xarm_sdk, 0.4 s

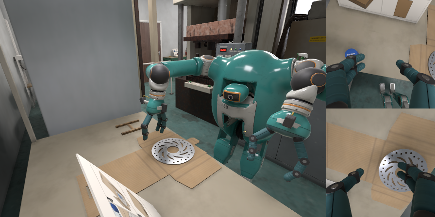R 573 -136 115, 15 -7 -99, -97 -21 -13, 77, tips 0 -48 146, 12 46 147, -12 46 147. L 502 255 142, 49 -8 -87, -1 -100 9, 71, tips 0 44 145, 12 -44 147, -12 -44 147. Base. Camera 932 314 447, -63 -68 -37, -72 69 -3
right.set_servo_cartesian([573.1, -135.8, 115.3, -172.5, -5.7, -78.7])
right.set_gripper_position(519)
right.move_thumb(0.0, -47.7, 145.6)
right.move_index(11.5, 46.3, 146.8)
right.move_middle(-11.5, 46.5, 147.0)
left.set_servo_cartesian([501.8, 255.1, 142.1, 174.2, -29.3, 2.1])
left.set_gripper_position(479)
left.move_thumb(0.0, 44.4, 145.4)
left.move_index(11.5, -43.7, 146.6)
left.move_middle(-11.5, -43.7, 146.6)
base.move(0.0, 0.0, 0.0)

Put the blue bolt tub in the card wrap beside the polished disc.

right.set_servo_cartesian([592.8, -155.8, 118.6, -169.8, -10.8, -62.3])
right.set_gripper_position(523)
right.move_thumb(0.0, -48.7, 145.5)
right.move_index(11.5, 47.0, 146.5)
right.move_middle(-11.5, 47.1, 146.2)
left.set_servo_cartesian([502.9, 280.7, 139.2, 175.3, -28.8, 4.5])
left.set_gripper_position(482)
left.move_thumb(0.0, 44.7, 145.4)
left.move_index(11.5, -44.0, 146.9)
left.move_middle(-11.5, -44.0, 146.9)
